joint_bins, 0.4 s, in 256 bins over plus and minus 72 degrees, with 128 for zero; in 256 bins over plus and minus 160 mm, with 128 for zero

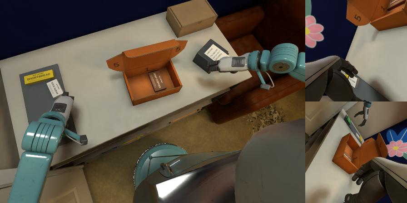R joints 28 74 -33 129 71 -43 -30, 432 -249 892, 35 -4 -94, 35 93 9, 35, tips 15 22 124, 21 72 126, 4 72 125. L joints 0 51 1 134 31 -77 10, 423 352 868, 9 27 -96, -95 30 -1, 74, tips 15 -2 124, 21 -91 125, 4 -92 125. Torso joints 271. Base. Camera 207 145 1454, 28 -17 -95, -30 -95 8

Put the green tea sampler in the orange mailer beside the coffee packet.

128 128 128 128 128 128 128 92 128 128 128 128 128 128 128 128 128 108 121 154 121 118 125 141 197 128 128 128 128 128 128 128 128 128 128 128 128 128
